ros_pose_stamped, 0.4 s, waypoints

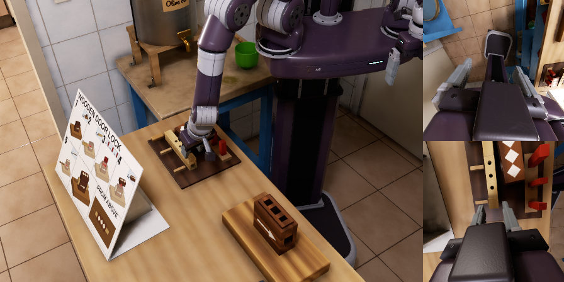R 154 -470 94, -37 -18 -91, -44 90 0, 40. L 267 103 355, 0 0 -100, 0 -100 0, 94. Base. Camera 1125 -513 1012, -73 8 -67, 15 99 -5
right_pose: {position: {x: 0.1537, y: -0.4699, z: 0.0936}, orientation: {x: 0.219, y: -0.953, z: 0.045, w: 0.206}}
right_gripper: {position: 0.0398}
left_pose: {position: {x: 0.2666, y: 0.1029, z: 0.3550}, orientation: {x: -1.000, y: 0.000, z: 0.000, w: 0.000}}
left_gripper: {position: 0.0940}
base: {forward: 0.0000, left: 0.0000, turn_left: 0.000}

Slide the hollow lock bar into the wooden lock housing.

right_pose: {position: {x: 0.1494, y: -0.4702, z: 0.0777}, orientation: {x: 0.181, y: -0.959, z: 0.039, w: 0.214}}
left_pose: {position: {x: 0.2665, y: 0.1027, z: 0.3549}, orientation: {x: -1.000, y: 0.000, z: 0.000, w: 0.001}}
base: {forward: 0.0000, left: -0.0001, turn_left: 0.001}
